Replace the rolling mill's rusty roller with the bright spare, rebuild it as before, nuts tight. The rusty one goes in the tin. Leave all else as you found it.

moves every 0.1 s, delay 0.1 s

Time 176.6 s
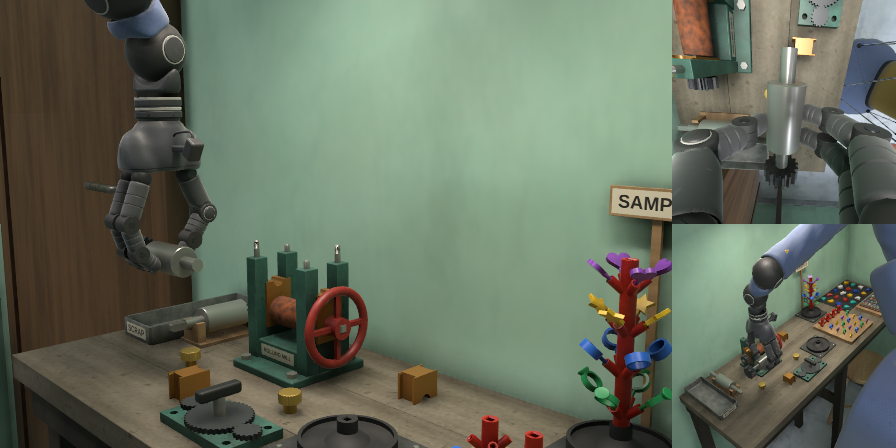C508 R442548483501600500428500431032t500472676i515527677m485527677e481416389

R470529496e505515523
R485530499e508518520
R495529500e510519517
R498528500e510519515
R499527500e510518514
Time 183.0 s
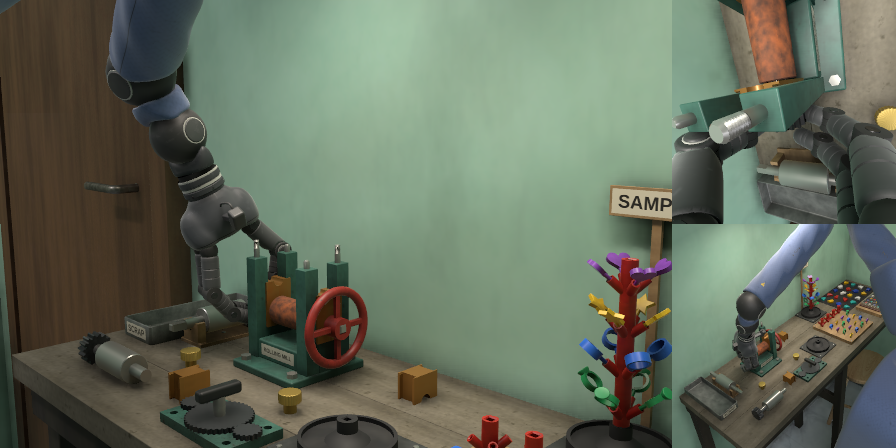C508 R473568504538591516420541456029t500473676i515529678m485521676e478424411

Ri500487497
hold
hold
R493499505e495500507
R488499511
R485499514
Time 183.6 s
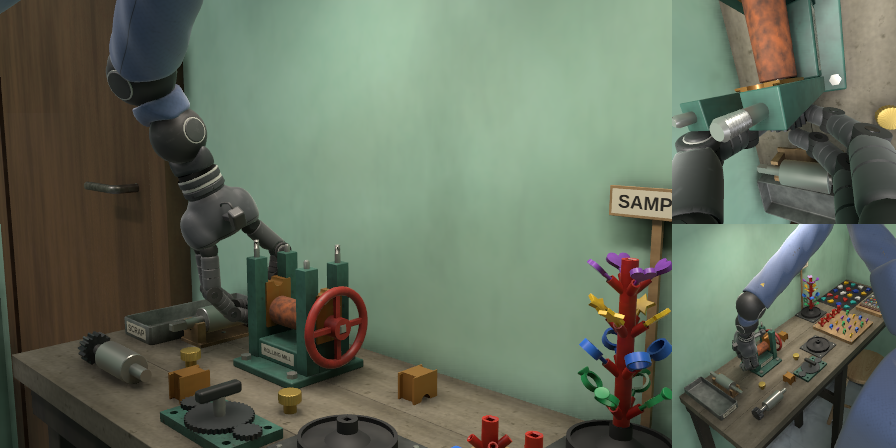C508 R473568505538591516420541456026t500473676i515529678m485516675e477424412

R484499513500498500500
R479498507497485502500
R474497500495471505500t500511497i500484496m500499500e511499482
R470496494495461506500e517499471
R467497492496456505500e521502469
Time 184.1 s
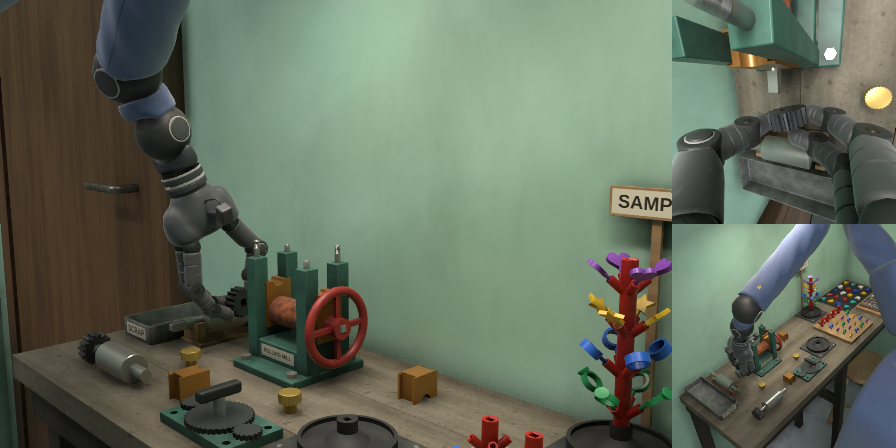C508 R461568509528594520434534433025t500475676i515531679m485516675e478424410

R467497492499454504500e524505467
R467498493501454504500e525508467
R467498492503454503500e526512468
R467499492506454501500e527516470
R470505493508458500500e527521477
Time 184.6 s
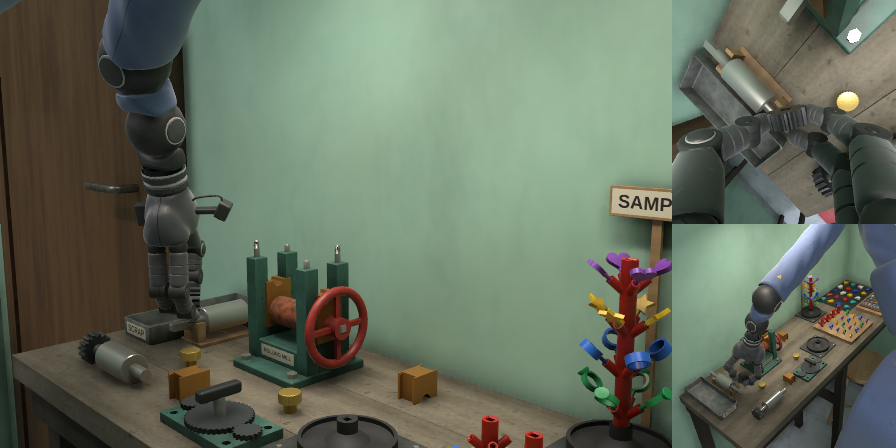C508 R443568505500595532506532406025t500475676i515531679m485515675e489427395

R474514494509464500500e527526485
R483524497506478501500e522526498
R493527499503491501500t500509497i500482495
R498517501
R499505500500500500500
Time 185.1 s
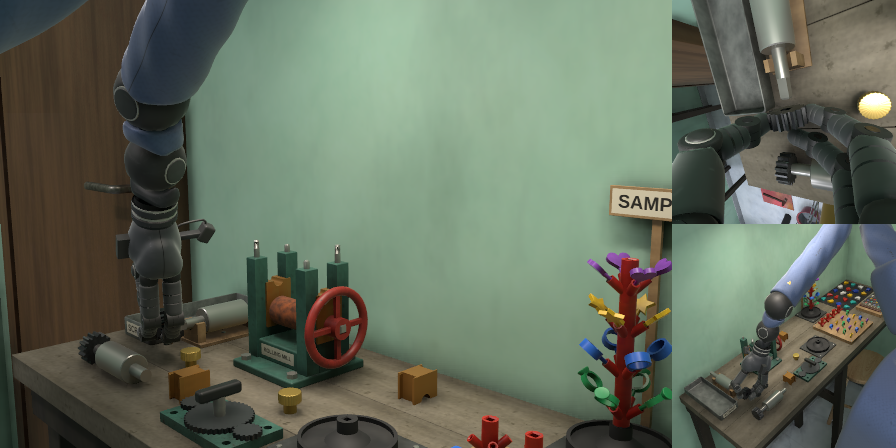C508 R434577503484591538544541420025t500475676i515531679m485515675e497436394

hold
hold
hold
hold
R499498503497502497500
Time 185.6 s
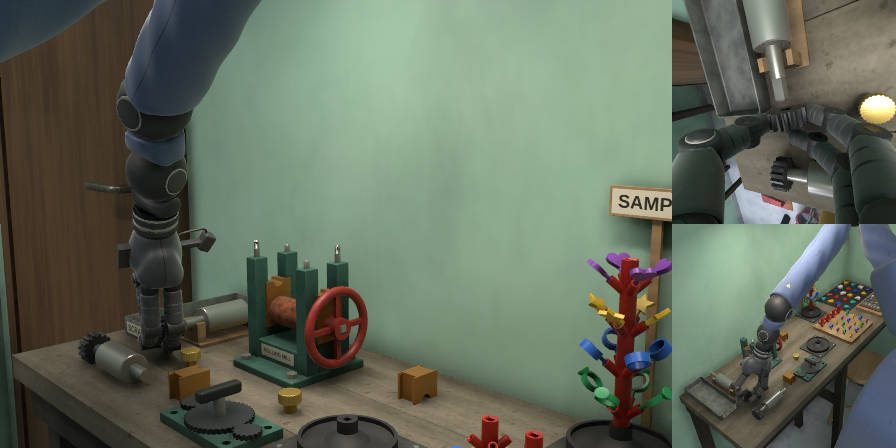C508 R434579503484591538544541420025t500475676i515531679m485515675e498437395

R498497504495504495500
R497497504496503495500
hold
R499499500
hold
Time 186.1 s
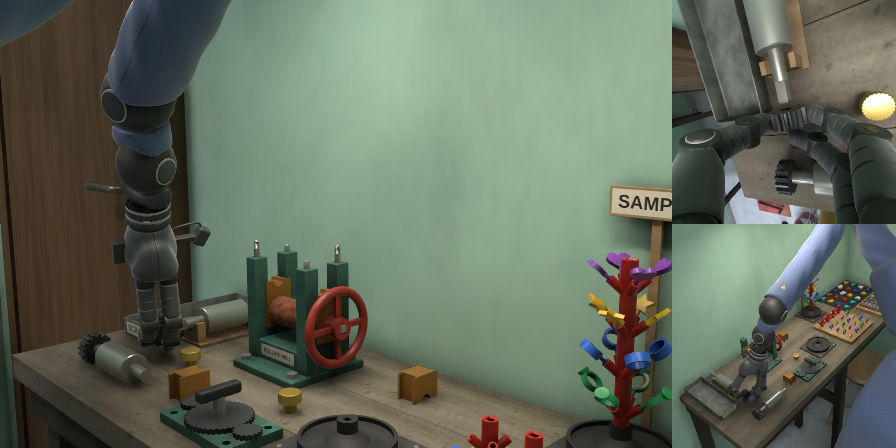C508 R434578504490594534543535417025t500475676i515531679m485515675e492433401

hold
R500499502
R502499504
R503499504
R503499504
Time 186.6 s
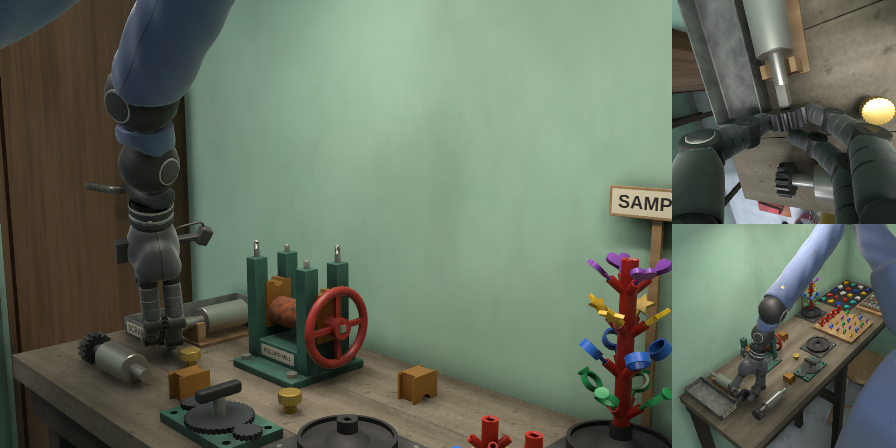C508 R435578505490594534543535417025t500475676i515531679m485515675e493434401

R503500504
R503499504
R498499500
hold
hold
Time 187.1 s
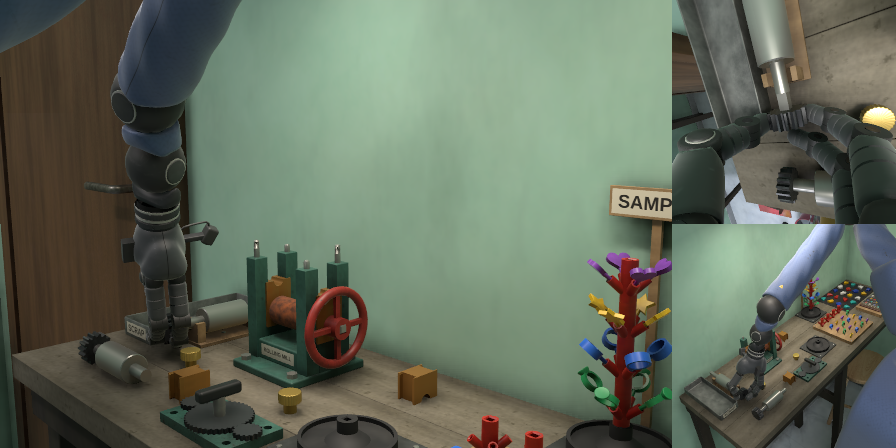C508 R436578506490593534543535417025t500475676i515531679m485515675e493434401

hold
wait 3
R501499502t500509498i500482494
R502500503499500500500
R503500504
R503500504
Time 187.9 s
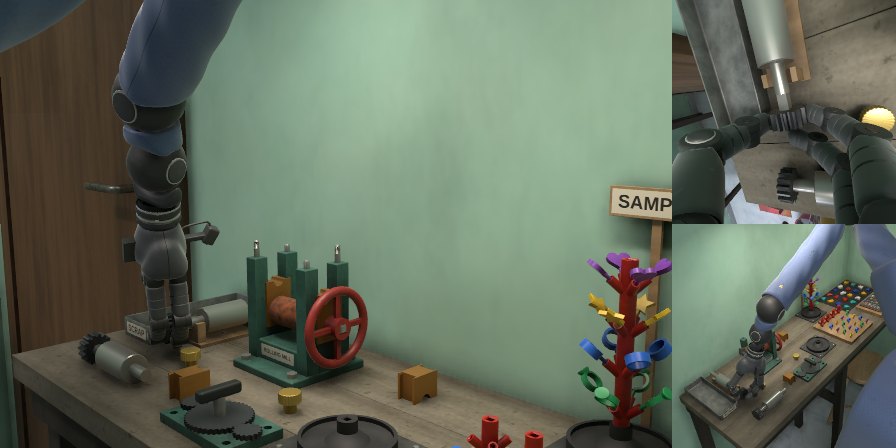C508 R437578506490594534543535416025t500475676i515530679m485515675e493434401

R499499500500500500500
R497499499
hold
hold
hold
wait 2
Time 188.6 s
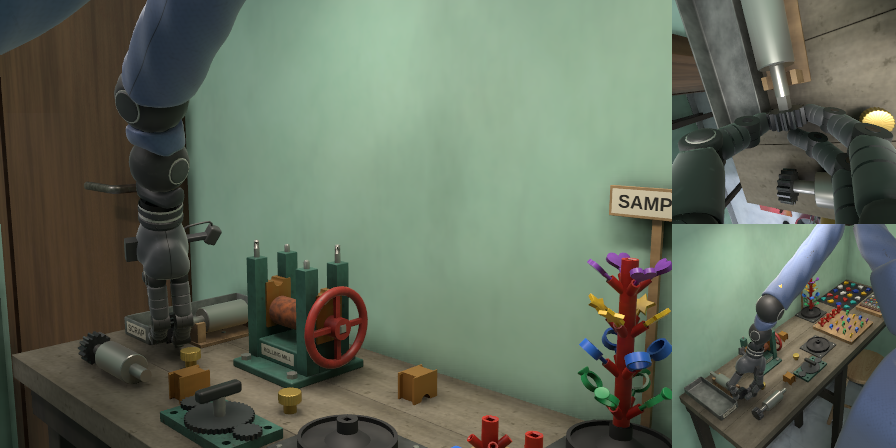C508 R437578506489594534542535416025t500475677i515530678m485515675e494435400

hold
R500500502
R501500503500500499500
R499499500500500500500
hold
R498499500
hold
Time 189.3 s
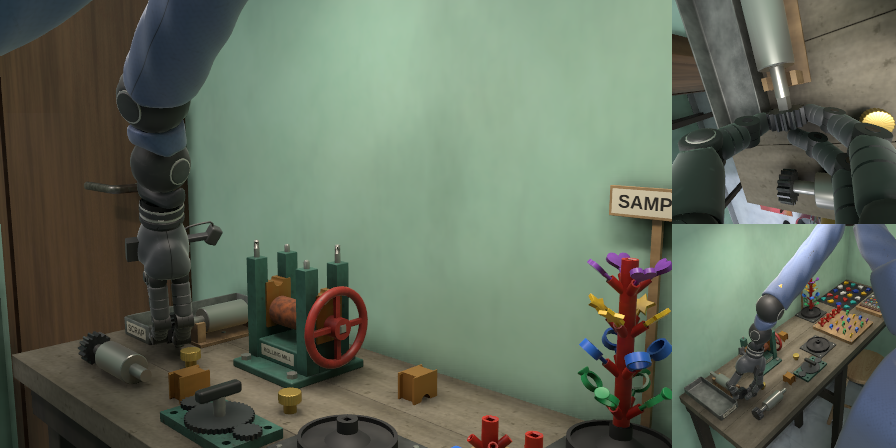C508 R437578506489593534542535417025t500475677i515530678m485515675e494435400

hold
hold
R495500498500500499500
R492500495
R490499492
R490499493
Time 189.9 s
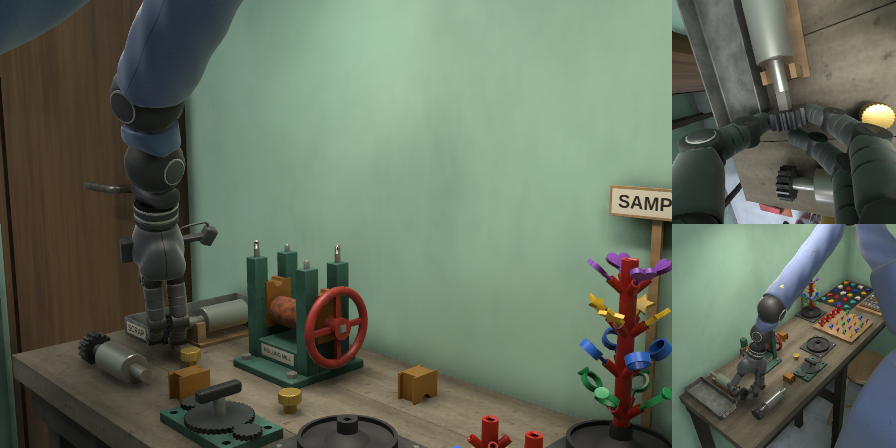C508 R435578504490593534542535417025t500474677i515530678m485515675e494435400

R494500496
hold
hold
hold
hold
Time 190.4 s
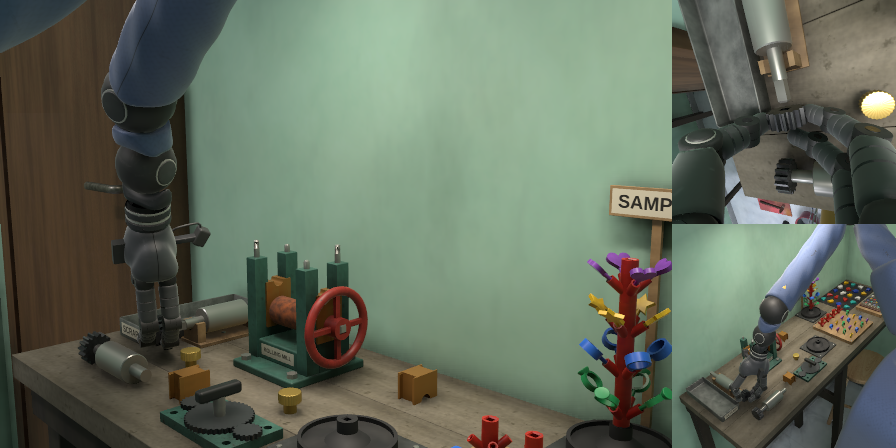C508 R434578503490593534542535417025t500474677i515530678m485515675e493434400

R500500500
R501500501499499500500
R501500501
hold
hold
hold
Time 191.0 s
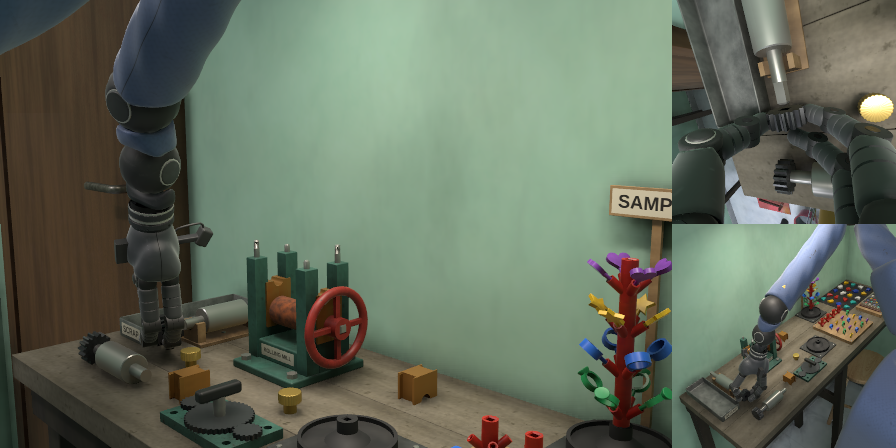C508 R434578503489593534543535417026t500474677i515530678m485515675e494435400

R501500502
R503500503
R504500504
R503500504
R503500504
R503500505
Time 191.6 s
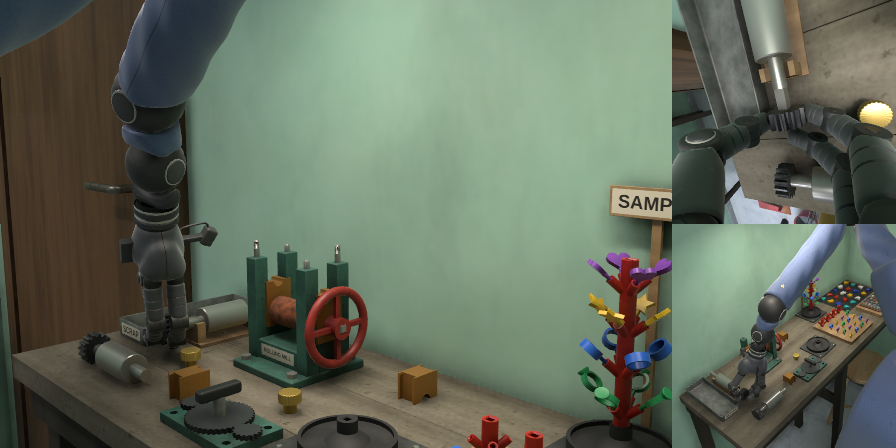C508 R436578505489593534543535417025t500474677i515530678m485515675e495436399

R504500505
R504500505
R503500504
R503500504e497499504
R504500505
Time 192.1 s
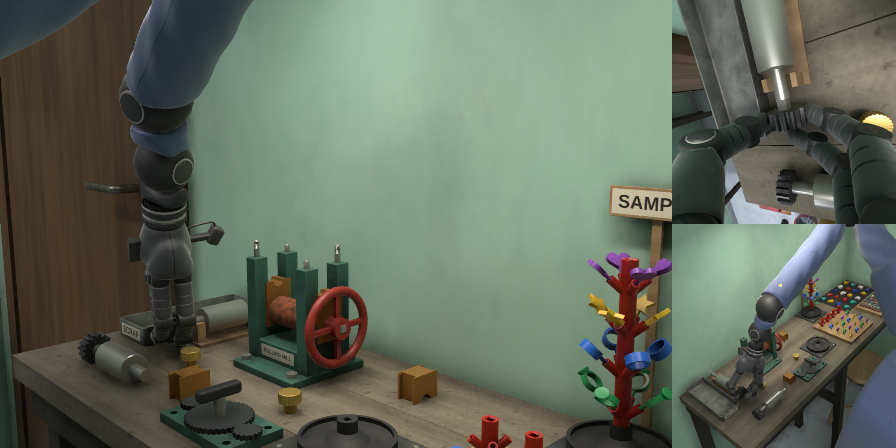C508 R438578507488593534543535417025t500474677i515530678m485515675e495436400

R504500505
R504500505
R503500505
R503500504
R499499500500500500500
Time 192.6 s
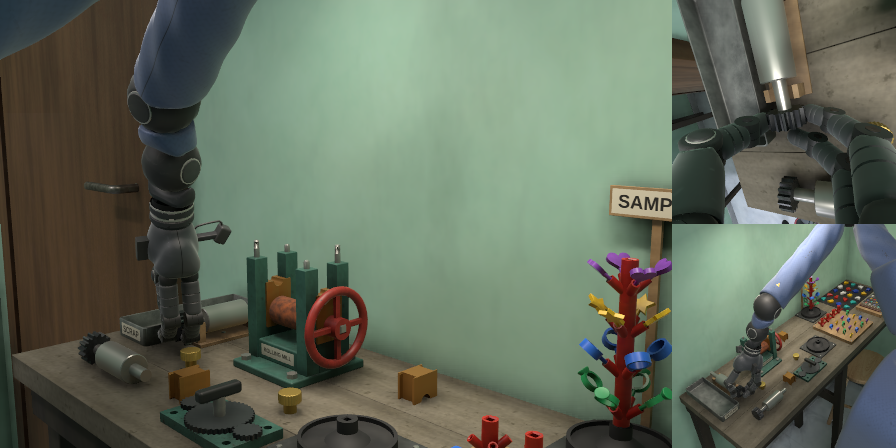C508 R440578509489593534543535417025t500474677i515530678m485515675e495436400

R498500500500500499500
hold
hold
R498500500
hold
hold
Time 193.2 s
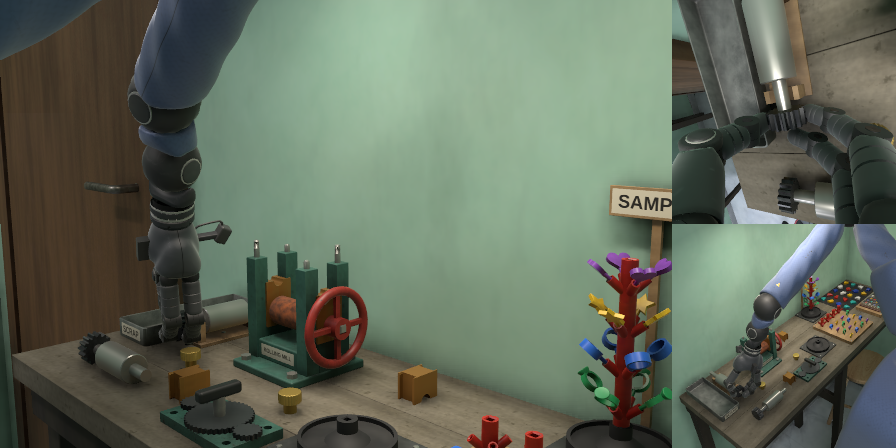C508 R440578509489593534543535417026t500474677i515530678m485515675e495436400

R498500500499500499500
R499500501
R500501503
R501501503499500499500
R499500500500500500500
R498500499500500499500
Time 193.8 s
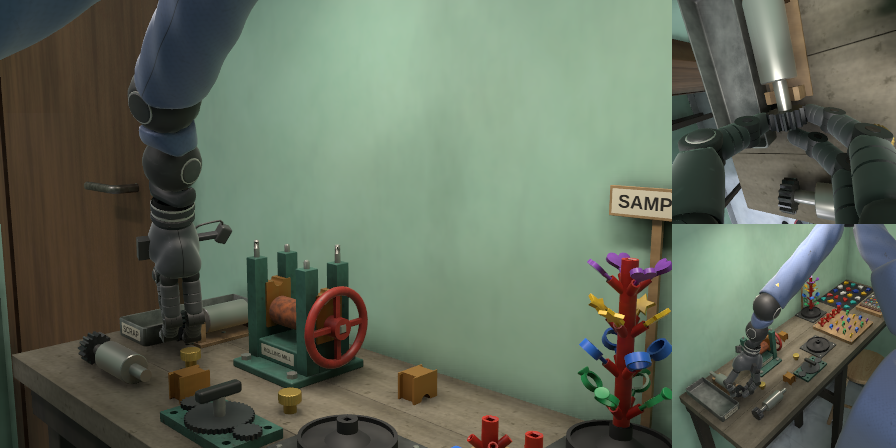C508 R440578509489593534543535417025t500474677i515530678m485515675e495437400

R498500500499500499500
Rt500512496i500482495m500498500
R498500500
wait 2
R499501501499500499500
R500501502
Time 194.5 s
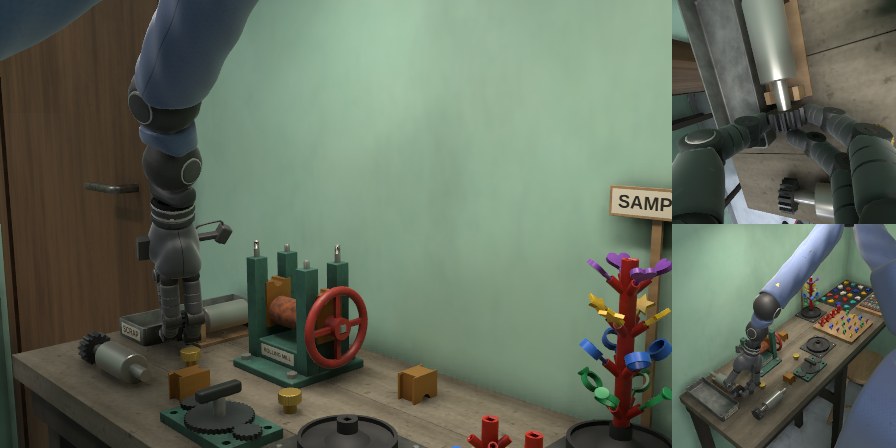C508 R440578509489593534543535417025t500474677i515530678m485514675e495436400

R499499500500500500500
R499500500500500499500
hold
R498500500499500499500
hold
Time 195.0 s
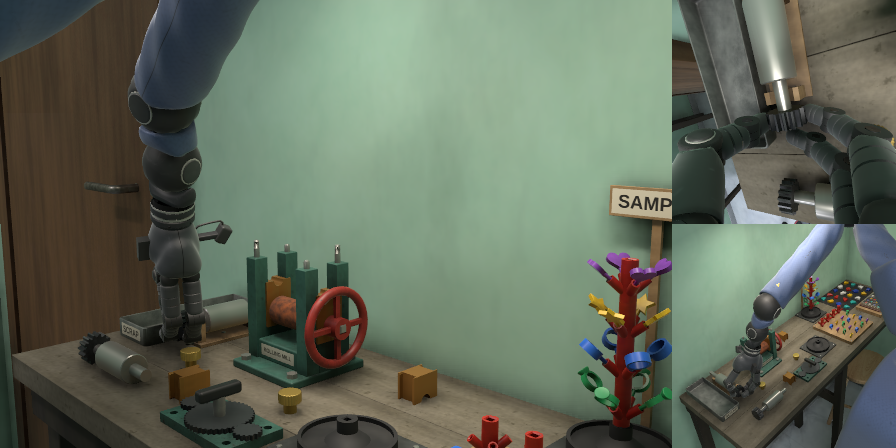C508 R440578509489593534543535417024t500474676i515530678m485513675e495437400

hold
Rt500510497i500483495
Rt500505499i500492498
R499500500499500499500t500499500i500501500
Rt500498500i500502500m500502500
Rt500497500i500503500m500504500
R498500501t500497500i500504500m500505500
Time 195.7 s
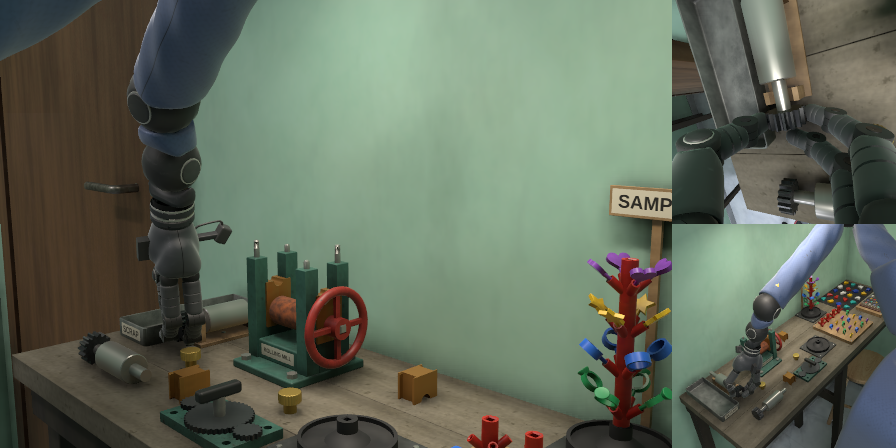C508 R440579509489594533543535417028t500472677i515532679m485514675e495436401

Rt500492500i500507500m500516502
Rt500491499i500504499m500516502
Rt500493500i500500499m500513502
Rt500498500i500498500m500507501
R499499500t500501500
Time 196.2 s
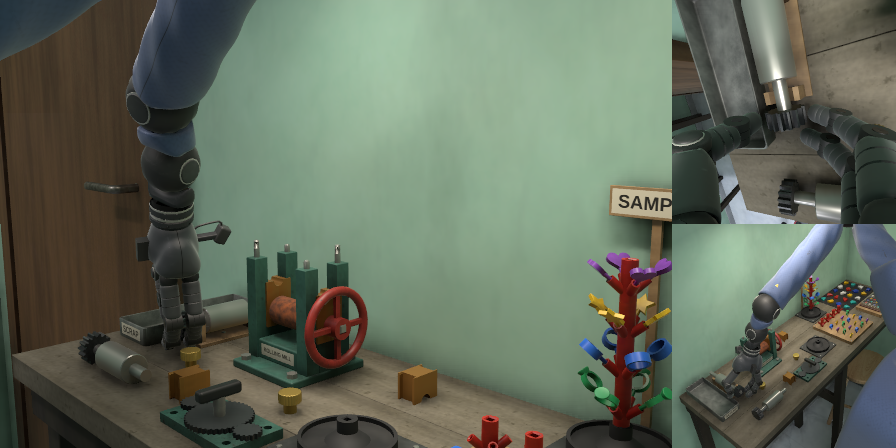C508 R440579509490594533543534417049t500462676i515536678m485532677e494436401

hold
Rm500501500
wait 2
R499484500
R499469500
R499463499e493482482
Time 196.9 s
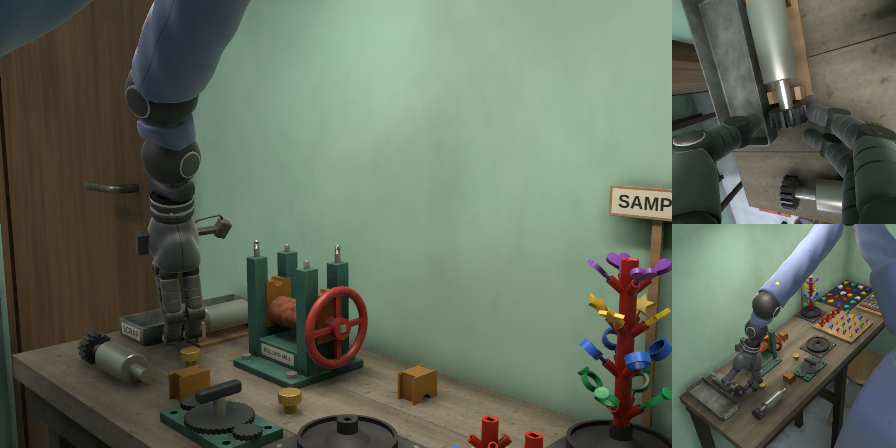C508 R441574509490594533543534417048t500463676i515535678m485534678e494435400

R502465498500502501500t500496500i500504500m500505500e496485479
R511469494500506505500t500487500i500513500m500514500e505493469
R521474488500509508500t500480500i500520500m500521500
R529480483500512510500t500475500i500525500m500526500
R531485482500514512500t500475500i500525499m500525500
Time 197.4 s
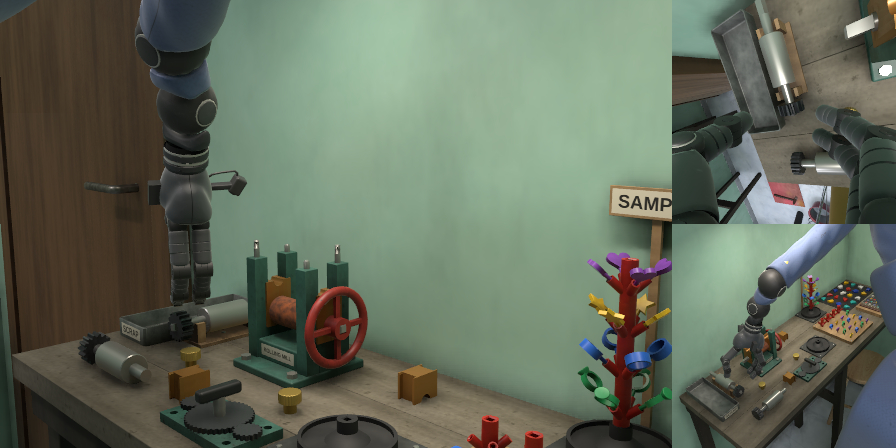C508 R447558505486593535532538413079t500448677i515550679m485550678e494429385

R531487481500515513500i500517499m500517500e523519453
R531487481500515512500e519518453
R531486481499514512500e517519455
R531487481499513513500e515520456
R532487481498513513500e513520458
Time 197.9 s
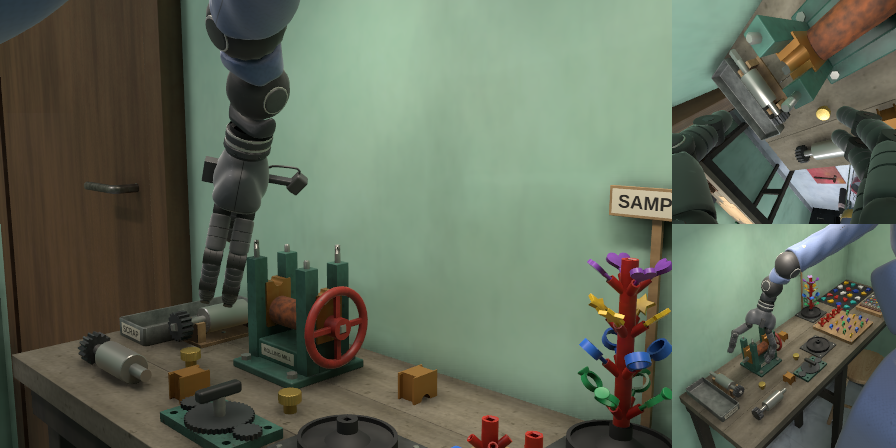C508 R465551495475588539498540408120t500427677i515571678m485571678e506438360

R532487481498514512500e511521461
R531487481498514512500e509520462
R531487481497513513500e508520464
R532487481497513514500e506520467
R532487481497513514500
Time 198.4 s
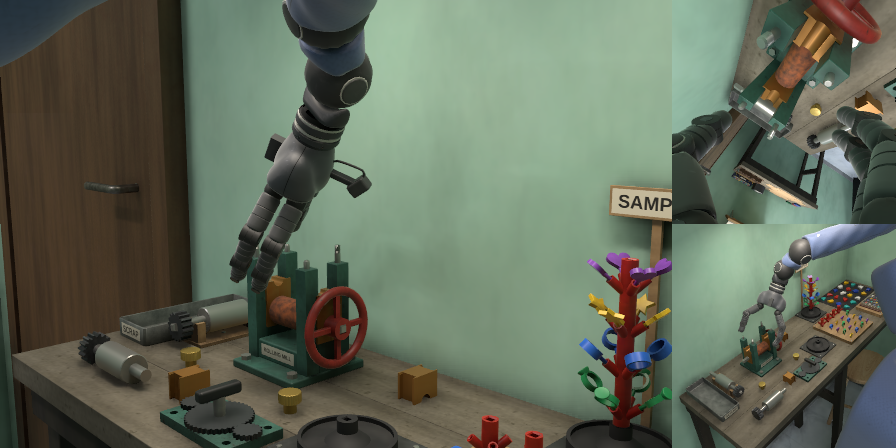C508 R482544485464583544465531412121t500427677i515571678m485571678e511448338

R531487481496512513500
R531487481496512513500
R530491482496512513500
R528498483496510512500
R520511489497507509500e505516490
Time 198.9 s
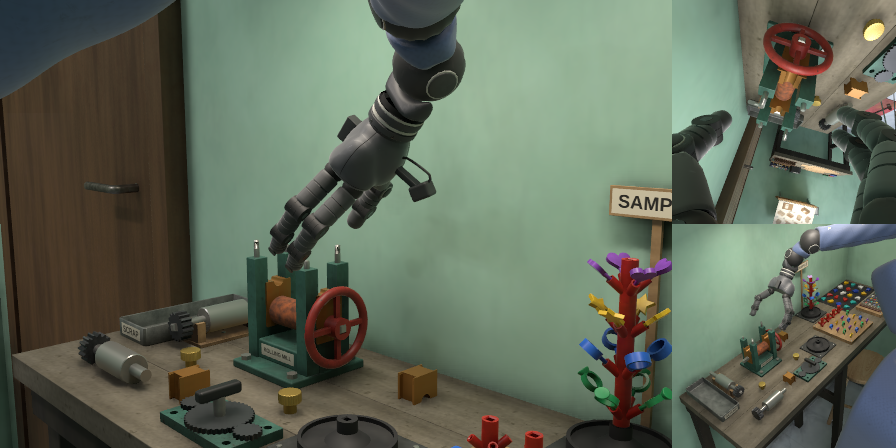C508 R500539475455576547439513421121t500427677i515571678m485571678e514458323

R509523495498504505500
R502528499
R500530500
R499529500
R499527500
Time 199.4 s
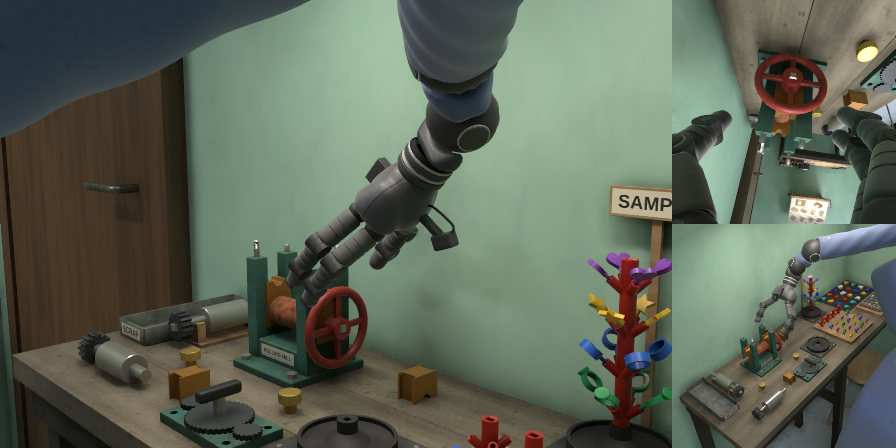C508 R504552473452574548435507424121t500427677i515571678m485571678e517466321

R499516500e503507501
Re500501500
R498498500
hold
hold
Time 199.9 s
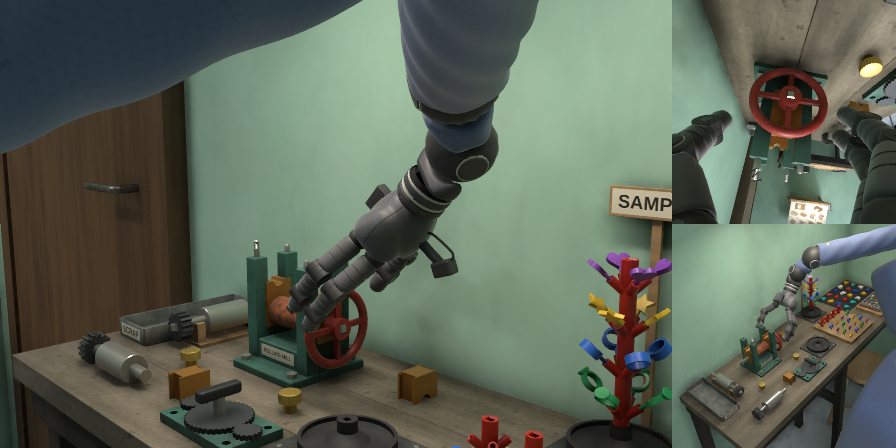C508 R504558472453574548435507424121t500427677i515571678m485571678e518468322

hold
R499513500501500500500
R498526500
R499526500
R499518500
R498508500
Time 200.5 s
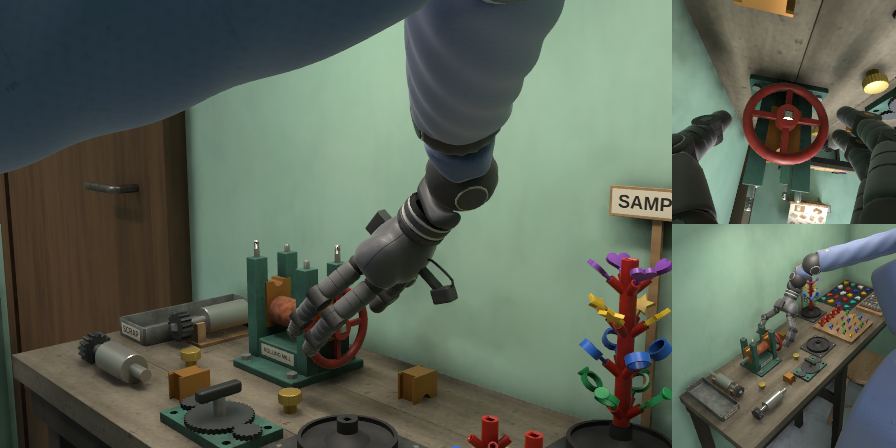C508 R504568472452573548435507424121t500427677i515571678m485571678e520474323

hold
R499499500500500500500
R499499500t500507500i500495500m500496500
Rt500514500i500487500m500488500
Ri500487500m500488500
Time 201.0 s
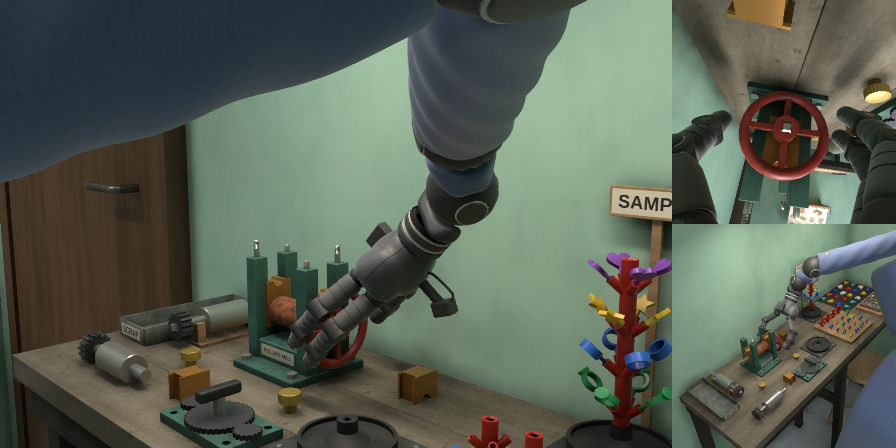C508 R504569472452573548435507424119t500428677i515570678m485570678e520474323

Ri500487500m500488500
Rt500492500i500487500m500502500
Ri500487500
Rt500501500i500498500m500495500
Rt500520500i500491500m500482500
